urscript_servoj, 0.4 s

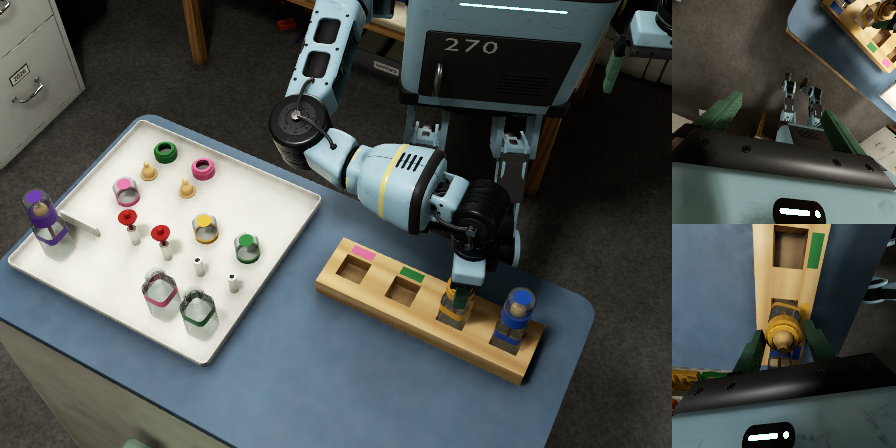R joints 90 16 -81 88 73 -94 164, 482 -34 912, 0 -1 -100, -100 5 0, 54. L joints 132 53 -71 134 127 -105 89, 273 207 1197, 0 0 -100, 0 -100 0, 110. Torso joints 470. Base. Camera 1187 -163 2019, -59 -7 -81, -12 99 0
servoj([1.5775, 0.2719, -1.4208, 1.5394, 1.2659, -1.6334, 2.8614]) # right
rq_move(130) # right
servoj([2.2971, 0.9168, -1.2456, 2.3353, 2.2187, -1.8306, 1.5490]) # left
rq_move(0) # left
set_torso([0.470])
set_base([0.000, 0.000, 0.0000])

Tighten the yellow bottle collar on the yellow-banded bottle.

servoj([1.6270, 0.2779, -1.4826, 1.5398, 1.3140, -1.5861, 1.9959]) # right
servoj([2.2992, 0.9166, -1.2444, 2.3346, 2.2202, -1.8317, 1.5493]) # left
set_base([0.000, 0.000, -0.0001])
